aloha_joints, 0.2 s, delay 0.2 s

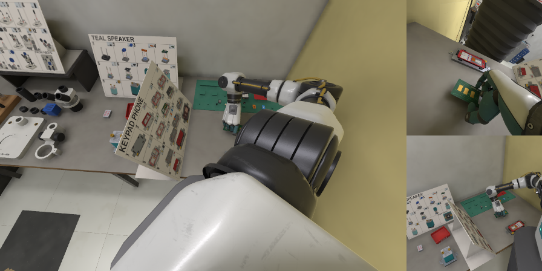R joints -19 65 94 95 -97 -113, 181 -475 25, -16 -6 -98, -44 90 2, 24, tips 16 20 106, 16 74 108, 6 44 70, -10 40 62, -22 39 56. Torso joints 448. Base. Head -50 60. Camera 33 -58 684, 32 -38 -87, -76 -64 0
[-0.333, 1.138, 1.633, 1.657, -1.685, -1.966, 0.25, 0.016, 0.020, 0.106, 0.016, 0.074, 0.108, 0.006, 0.044, 0.070, -0.010, 0.040, 0.062, -0.022, 0.039, 0.056, 0.448, 0.000, 0.000, 0.000, -0.871, 1.046]

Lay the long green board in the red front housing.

[-0.363, 1.103, 1.750, 1.556, -1.762, -2.033, 0.23, 0.017, 0.020, 0.107, 0.017, 0.072, 0.107, 0.006, 0.044, 0.070, -0.010, 0.040, 0.063, -0.021, 0.039, 0.057, 0.448, 0.000, 0.000, 0.000, -0.871, 1.045]
